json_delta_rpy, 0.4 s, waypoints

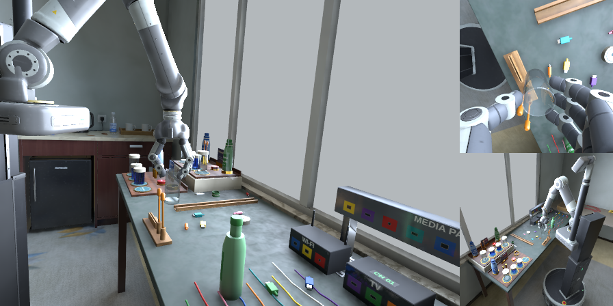R 463 100 207, 5 0 -100, 100 8 5, 47, tips 0 -33 176, 30 29 177, 0 37 179, -30 27 177. Base. Camera 628 -779 421, 3 99 -15, 100 -2 8

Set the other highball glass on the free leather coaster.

{"arm": {"position": {"x": -74.5, "y": 128.3, "z": -4.2}, "rotation": {"roll": 0.2, "pitch": 0.1, "yaw": -0.8}, "grip": 0.21, "thumb": {"thumb_x": 0.0, "thumb_y": 7.4, "thumb_z": -2.1}, "index": {"index_x": 0.0, "index_y": -0.1, "index_z": 0.1}, "middle": {"middle_x": 0.0, "middle_y": -11.2, "middle_z": -2.5}, "ring": {"ring_x": 0.0, "ring_y": 0.2, "ring_z": 0.1}}, "base": {"forward": -0.1, "left": 0.0, "turn_left": 0.0}}
